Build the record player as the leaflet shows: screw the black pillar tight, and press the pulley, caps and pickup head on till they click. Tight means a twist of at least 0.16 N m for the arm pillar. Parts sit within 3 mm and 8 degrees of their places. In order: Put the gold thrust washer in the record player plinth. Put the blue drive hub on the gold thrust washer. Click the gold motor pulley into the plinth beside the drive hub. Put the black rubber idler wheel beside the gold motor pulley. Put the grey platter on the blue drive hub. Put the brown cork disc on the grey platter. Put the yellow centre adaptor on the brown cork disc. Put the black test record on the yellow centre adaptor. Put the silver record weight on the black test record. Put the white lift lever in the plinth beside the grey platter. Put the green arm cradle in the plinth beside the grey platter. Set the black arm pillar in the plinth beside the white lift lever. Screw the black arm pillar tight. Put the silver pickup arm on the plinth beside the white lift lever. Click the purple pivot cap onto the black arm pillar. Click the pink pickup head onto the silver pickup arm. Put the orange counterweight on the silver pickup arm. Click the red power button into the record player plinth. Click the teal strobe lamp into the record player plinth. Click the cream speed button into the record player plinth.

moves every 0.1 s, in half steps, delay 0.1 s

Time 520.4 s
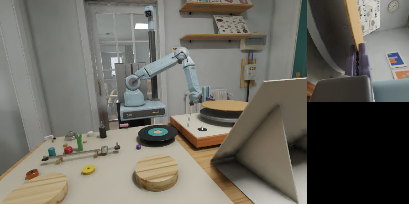C511 R584541445520500402500400500002e553468523

R500512500502500499500
R500518500507500501500
R500522500512498502500
R500518500509498501500
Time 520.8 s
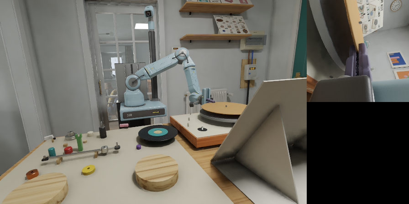C511 R584545445520503402500400497002e554470522

R500512500
hold
hold
hold
R502500499500500500510
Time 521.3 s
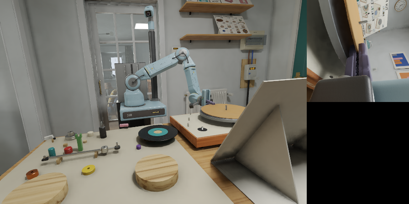C511 R583547445521506402500400494002e554470521

R502500499500500500503
R501500502
R499500503
R496500512
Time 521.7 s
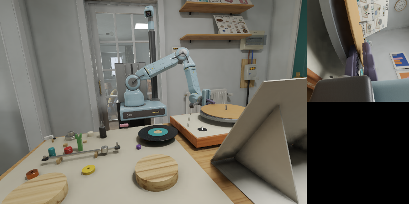C511 R584547445521506402500400494008e554470521

R496500526
R493500535
R492500538
R493500531
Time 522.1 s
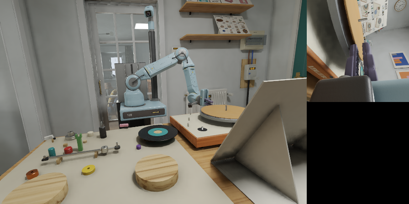C511 R582547451521506402500400494008e554469524

hold
hold
hold
hold
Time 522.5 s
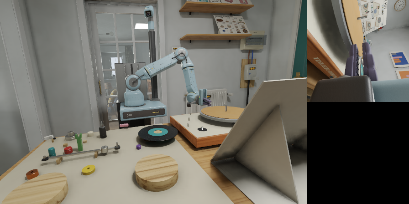C511 R582547454521506402500400494008e553469526

R500476500
R500448500
R500422500
R500410500500500500536
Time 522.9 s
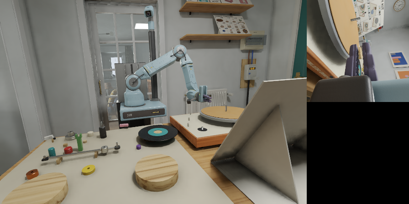C511 R582537454521506402500400494008e548460526

R500404500
R500402500
R500402500
R500408500
